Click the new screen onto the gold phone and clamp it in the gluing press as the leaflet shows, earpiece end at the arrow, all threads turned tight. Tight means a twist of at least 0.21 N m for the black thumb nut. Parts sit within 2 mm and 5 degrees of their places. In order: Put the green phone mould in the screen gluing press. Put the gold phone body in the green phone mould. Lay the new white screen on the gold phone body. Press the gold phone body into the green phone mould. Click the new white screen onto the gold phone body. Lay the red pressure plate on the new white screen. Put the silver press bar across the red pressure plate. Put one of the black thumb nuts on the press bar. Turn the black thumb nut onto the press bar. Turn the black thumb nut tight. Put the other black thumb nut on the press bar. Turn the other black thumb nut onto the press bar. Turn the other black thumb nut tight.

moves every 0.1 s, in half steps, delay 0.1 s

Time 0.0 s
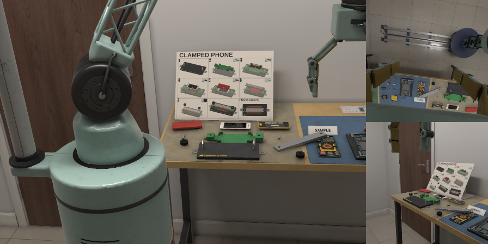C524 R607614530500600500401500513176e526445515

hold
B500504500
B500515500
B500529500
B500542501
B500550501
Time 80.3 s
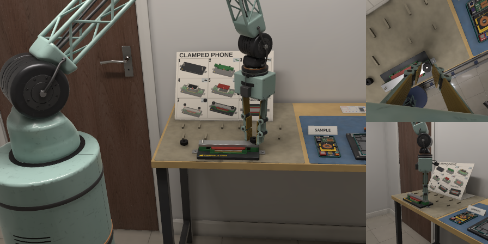C524 R553680605500600500574500433038e511488578

R500500500500420500500
R500500500500420500500
R500500500500420500500
R500500500500420500500
R500500500500420500500
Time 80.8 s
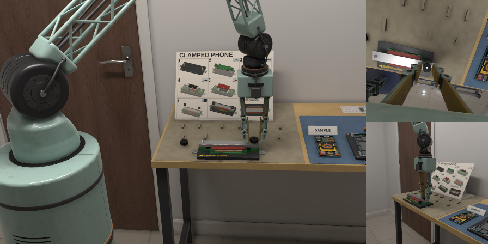C524 R553680605500600500600500501038e511488578

R500500500500420500500
R500500500500420500500
R500500500500420500500
R500500500500420500500
R500500500500420500500
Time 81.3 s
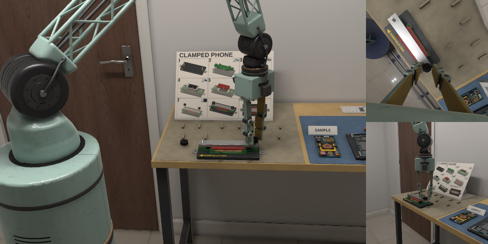C524 R553680605500600500571500570038e511488578

R500500500500420500500
R500500500500420500500
R500500500500418500500
R500500500500418500500
R500500500500420500500
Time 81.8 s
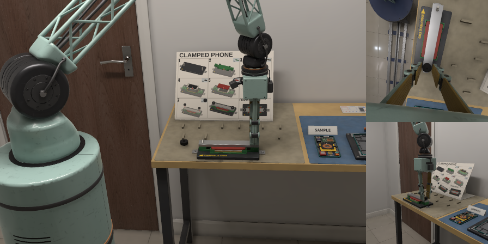C524 R553680605500600500502500600038e511488578

R500500500500422500500
R500500500500420500500
R500500500500420500500
R500500500500420500500
R500500500500420500500
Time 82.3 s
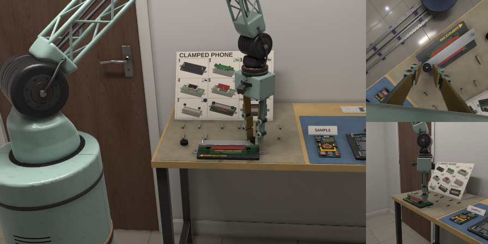C524 R553680606500600500433500574038e511488578

R500500500500420500500
R500500500500420500500
R500500500500420500500
R500500500500420500500
R500500500500420500500
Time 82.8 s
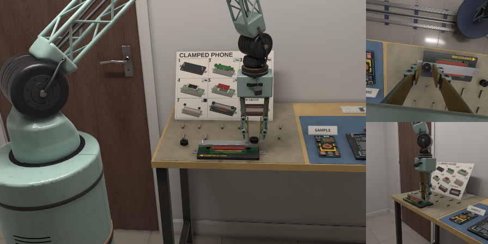C524 R553680606500600500400500507038e511488578

R500500500500420500500
R500500500500420500500
R500500500500420500500
R500500500500420500500
R500500500501420499500
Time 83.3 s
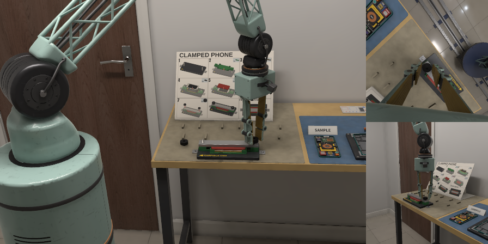C524 R553680605500600500423500436038e511488578

R500500500501420499500
R500500500500420500500
R500500500500420500500
R500500500500420500500
R500500500500420500500
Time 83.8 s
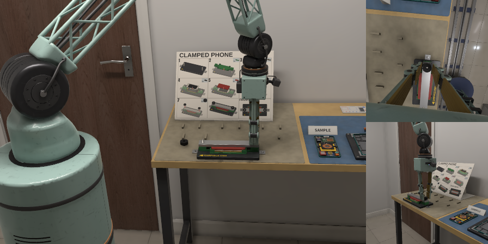C524 R553680606500600500489500401038e511488578

R500500500500432500483
R500500500500464500500
R500500500500490500500
hold
hold
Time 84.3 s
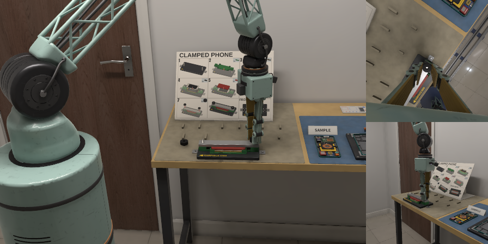C524 R553680605500600500528500404030e511488578

hold
R500500500500514500500
R500500500500544500500
R500502500500570500500
R500502500500580500500
R500502500500582500500
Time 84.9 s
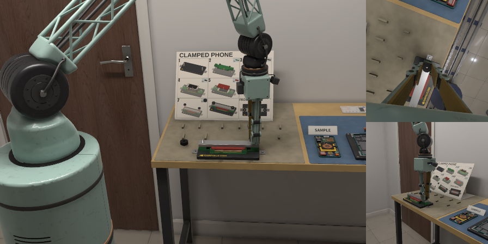C524 R553680605500600500499500400030e511488578

R500502500500582500500
R500502500500582500500
R500502500500582500500
R500502500500582500500
R500502500500582500500
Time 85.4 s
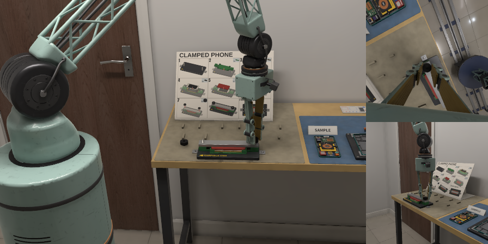C524 R553680605500600500429500430030e511488578

R500500500500580500500
R500500500500580500500
R500500500500582500500
R500500500500582500500
R500500500500582500500
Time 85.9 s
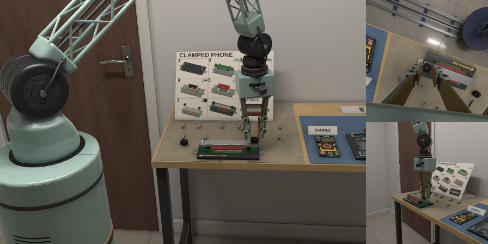C524 R553680606500600500400500500030e511488578

R500500500500582500500
R500500500500582500500
R500500500500580500500
R500500500500580500500
R500502500500582500500
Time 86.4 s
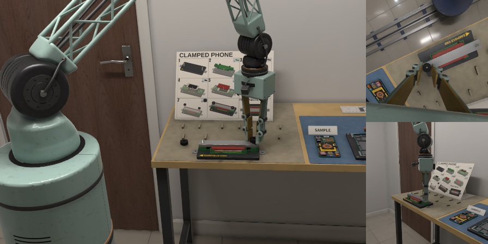C524 R553680606500600500428500570030e511488578

R500502500500582500500
R500502500500582500500
R500502500500582500500
R500502500500580500500
R500502500500580500500
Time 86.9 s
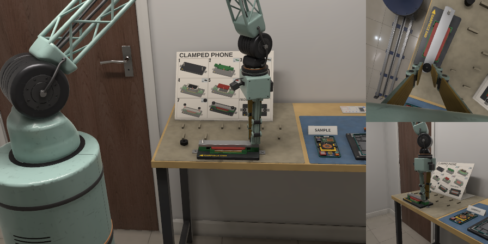C524 R553680606500600500498500600030e511488578

R500502500501582499500
R500502500501582499500
R500502500500582500500
R500502500500582500500
R500500500501582499500
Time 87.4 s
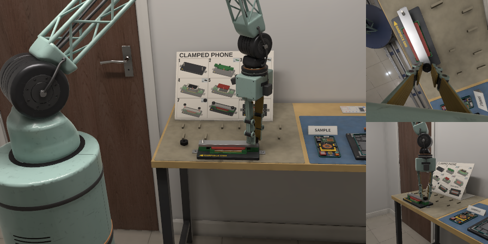C524 R553680605500600500568500573030e511488578

R500500500501580499500
R500500500500580500500
R500500500501582499500
R500500500501582499500
R500500500500582500500
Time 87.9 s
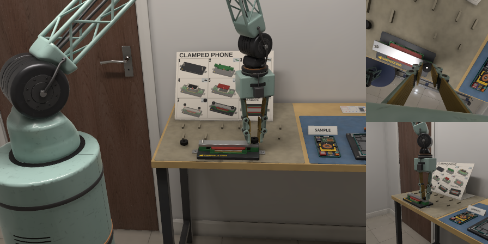C524 R553680605500600500600500504030e511488578

R500500500500582500500
R500500500500578500500
R500500500500562500500
R500500500500542500510
R500500500500522500508
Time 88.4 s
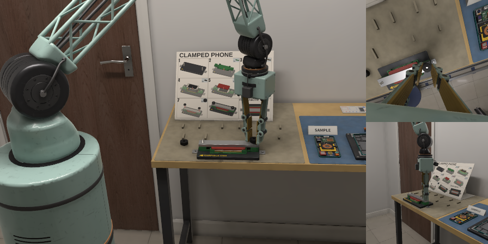C524 R553680605500600500578500438030e511488578

hold
hold
hold
hold
R500500500500466500500
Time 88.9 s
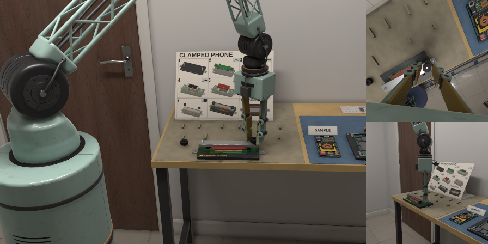C524 R553680605500600500572500430038e511488578

R500500500500432500500
R500500500500420500500
R500500500500418500500
R500500500500418500500
R500500500500420500500
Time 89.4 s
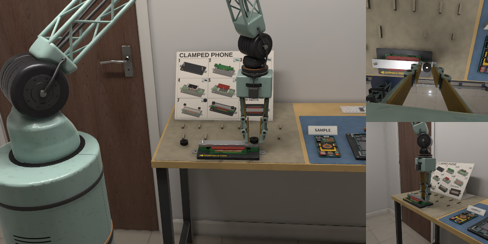C524 R553680605500600500599500487038e511488578

R500500500500420500500
R500500500500420500500
R500500500500420500500
R500500500500420500500
R500500500500420500500
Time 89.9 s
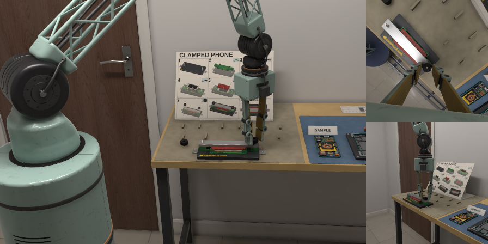C524 R553680605500600500581500559038e511488578

R500500500500420500500
R500500500500420500500
R500500500500418500500
R500500500500418500500
R500500500500420500500
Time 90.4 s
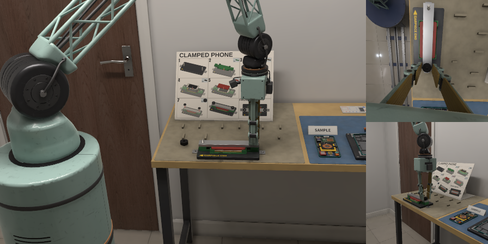C524 R553680605500600500516500599038e511488578

R500500500500420500483
R500500500500442500500
R500502500500474500500
hold
hold
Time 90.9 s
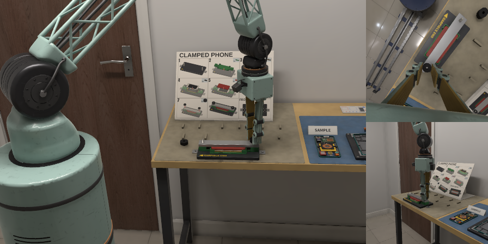C524 R553680605500600500467500594030e511488578

R500502500500522500500
R500502500500556500500
R500502500500576500500
R500502500500582500500
R500502500500582500500
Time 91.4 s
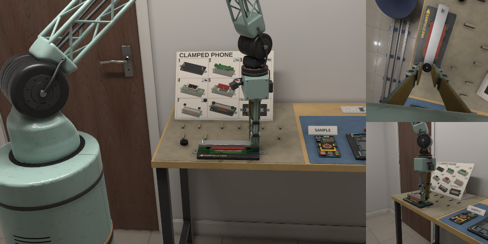C524 R553680605500600500508500600030e511488578

R500502500500580500500
R500502500500580500500
R500502500500582500500
R500502500500582500500
R500502500500580500500
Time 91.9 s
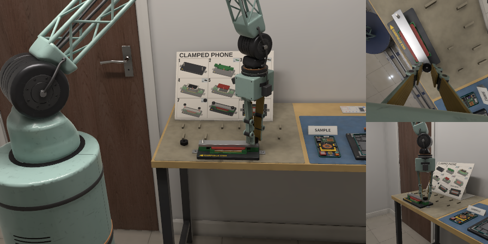C524 R553680605500600500575500566030e511488578

R500502500500580500500
R500502500500580500500
R500502500500580500500
R500502500500568500500
R500502500500550500500
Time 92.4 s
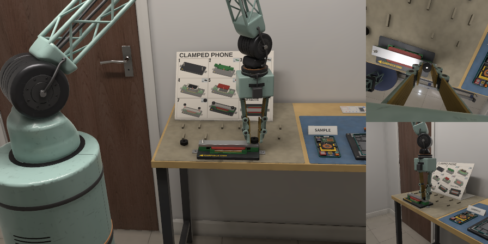C524 R553680606500600500600500497030e511488578

R500502500500540500500
R500500500500538500500
R500500500500538500500
R500500500500538500500
R500500500500528500500
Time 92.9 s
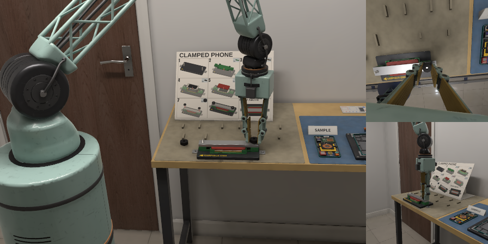C524 R553680606500600500592500461030e511488578

R500500500500514500500
hold
hold
R500500500500502500514
hold
hold
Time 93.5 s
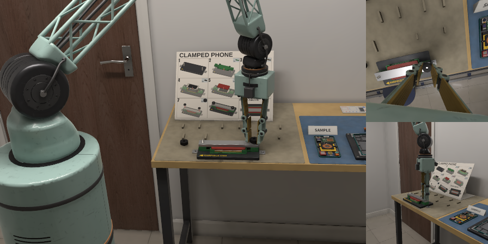C524 R553680605500600500588500453030e511488578

hold
R500500500500502500500
hold
R500498500
R499484501
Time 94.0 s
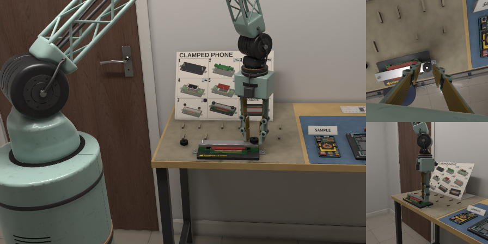C524 R553680605500600500588500452044e511488578

R493472502500496500500
R472470509500484500500
R454476517500468500500
R441486521500448500500
R441492521500432500500
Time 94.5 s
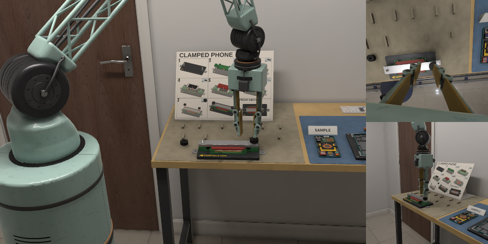C524 R546674608501600500595499468044e506483579

R441498521499420501500
R442500520499414501500
R445500520500412503500
R445500520500412503500
R445500520500412503500
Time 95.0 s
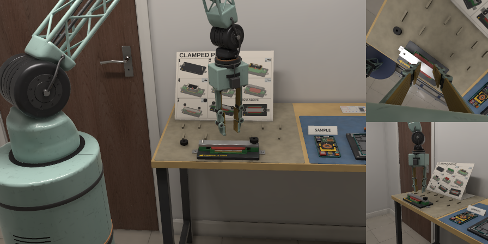C524 R530673614501600500590499544044e497479585

R444500518499412501500
R445500520499412501500
R444500518500412503500
R444500518500410503500
R442500520500410503500
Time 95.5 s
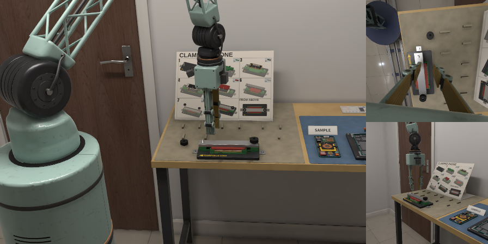C524 R515673619501600500527500596044e489477591

R441500521500408503500
R442500520500408503500
R442504520500410500500
R442510520500416500500
R442516520500428503500
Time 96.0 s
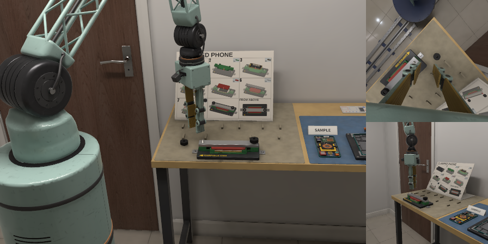C524 R499674624501600500444501583044e479476599

R450526518500448503500
R458534515500466503500
R473534508500484503500
R489528503501496501500
hold
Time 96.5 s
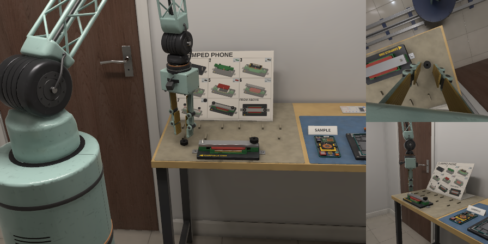C524 R489681628500600500418501557044e474481608

R500504500
hold
R500500500500500500500
hold
R500500500
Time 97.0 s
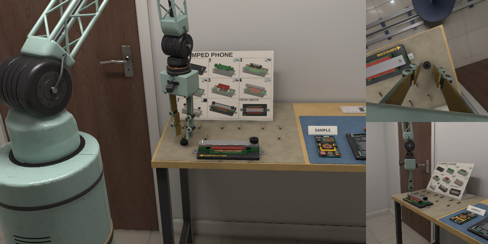C524 R488683628500600500418500558044e475482609

R501502501
R500510500
R500518500
R501528501
R500532500500498500500
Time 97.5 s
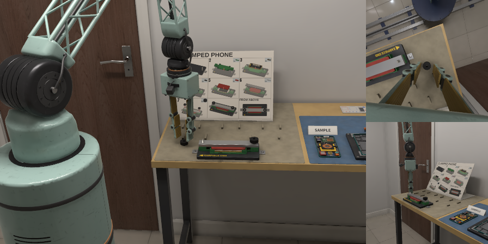C524 R489685628500600500418500558044e476484610

R500528500
R501516501
R500506500
hold
hold
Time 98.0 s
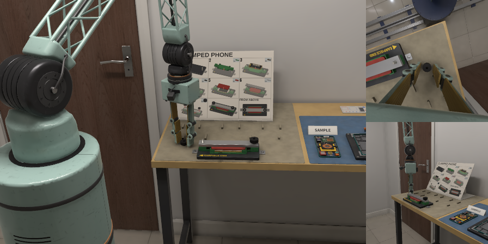C524 R489690628500600500418500557044e478489613

R500500500500500500477
hold
hold
hold
hold
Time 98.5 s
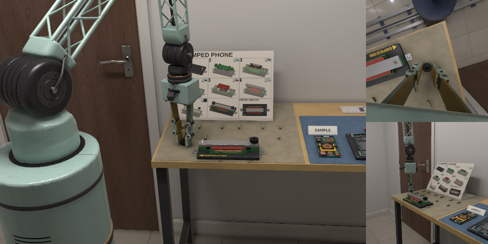C524 R489690628500600500418500557030e478489613

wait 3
R500488500
R501474499
R503464497500496500500
R504462498500490500500
R504468496499474501500
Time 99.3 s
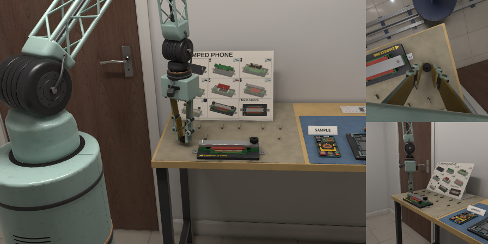C524 R489686628500600500417500556030e476485611

R506472494499458501500
R508476494500442500500
R508478491500430500500
R510482490500424500500
R511484488499422499500
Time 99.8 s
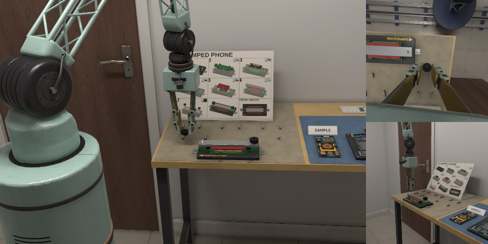C524 R491678626500600500401500515030e475478605

R512486487499422499500
R515490487500424500500
R517492485500424500500
R517494485500424500500
R517494485499426499500
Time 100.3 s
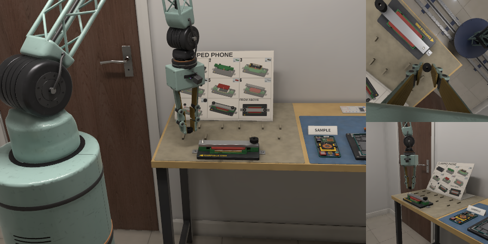C524 R494675623500600500416500445030e477476600

R518496484499426499500
R518498484499426499500
R517500485500426500500
R515502484499426499500
R517502483499426499500
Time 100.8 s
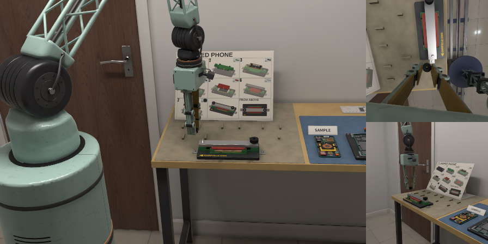C524 R499674619500600500472500404030e480475597

R518500484500424500500
R519500483500426500500
R519502483500436500500
R519504483499450499500
R517504485499470499500
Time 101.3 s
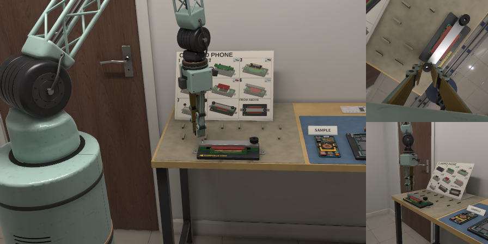C524 R504674614500600500539500408030e484475593

R512506490499486499500
hold
R501502499
R500500500500500500500
hold
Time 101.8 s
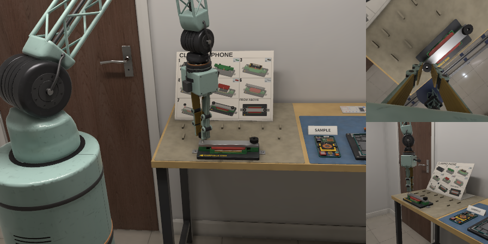C524 R506675612501600500552499415030e487476592

hold
hold
R499502499
R499506499
R500508500
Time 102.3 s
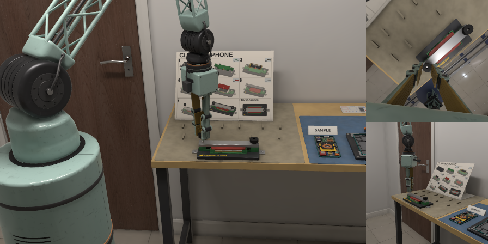C524 R506676612501600500552500415030e487476592

R500508500
R500508500
R500510500
R500510500
R500510500
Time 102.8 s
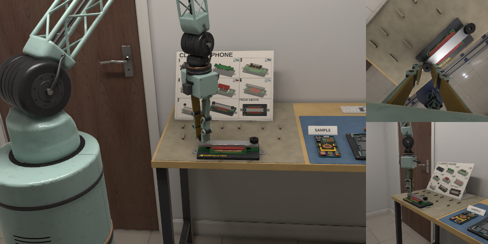C524 R506678612500600500552500415030e488478594

R500506500
R500500500
hold
hold
hold
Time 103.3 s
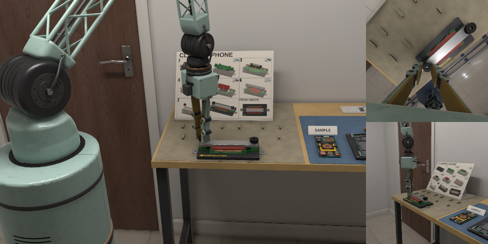C524 R506679612500600500552500415030e488479594

hold
hold
R500500500500532500500
R500500500500566500500
R500500500500580500500
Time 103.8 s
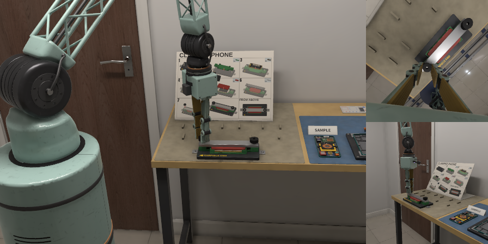C524 R506679612500600500537500407030e488479594

R500500500500580500500
R500500500500578500500
R500500500500578500500
R500500500500578500500
R500500500500580500500
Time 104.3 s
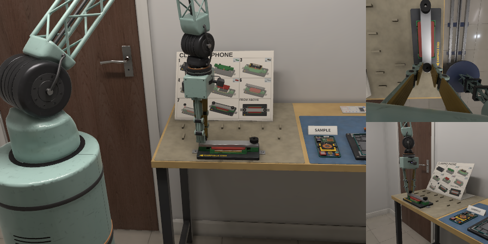C524 R506679612500600500464500407030e488479594

R500500500500580500500
R500500500500580500500
R500500500501578499500
R501500499500578500500
R501500499500580500500
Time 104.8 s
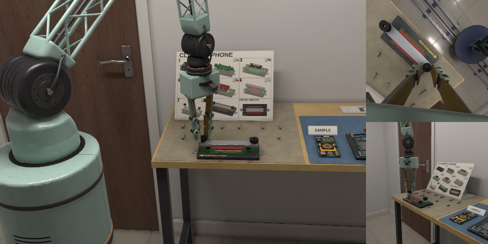C524 R506679612500600500410500457030e489479594

R500500500500580500500
R500500500500580500500
R500500500500580500500
R500500500500578500500
R501500499500578500500
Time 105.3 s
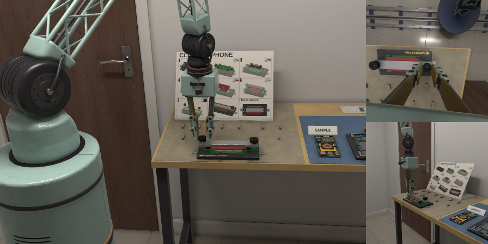C524 R507679612500600500405500530030e489479594

R500500500500580500500
R500500500500580500500
R500500500500580500500
R500500500500580500500
R500500500500578500500
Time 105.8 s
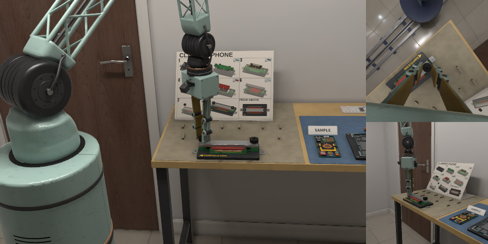C524 R507679612500600500452500588030e489479594

R500500500500580500500
R500500500500580500500
R500500500500580500500
R500500500500580500500
R500500500500578500500
